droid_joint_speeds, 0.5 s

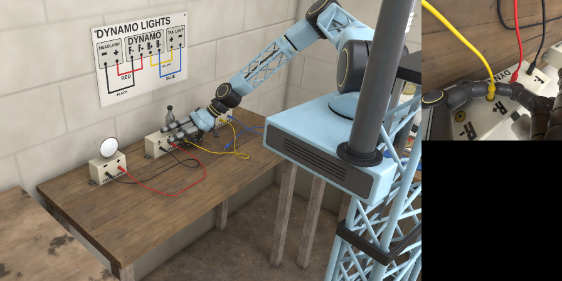R joints 46 85 46 98 -24 8 -103, 761 53 882, 33 60 -73, -12 80 59, 4, tips 0 -15 156, 30 115 165, 0 12 158, -30 115 166. Torso joints 753. Base. Camera -369 865 1692, 66 -56 -50, -64 -77 3

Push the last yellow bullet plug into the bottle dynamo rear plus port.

[-0.04, 0.02, 0.02, -0.08, 0.00, 0.05, 0.01, 1.00, 0.000, 0.000, 0.000, 0.000, -0.023, 0.014, 0.000, 0.000, 0.000, 0.000, -0.007, 0.006, 0.000, -0.001, 0.000, 0.000]
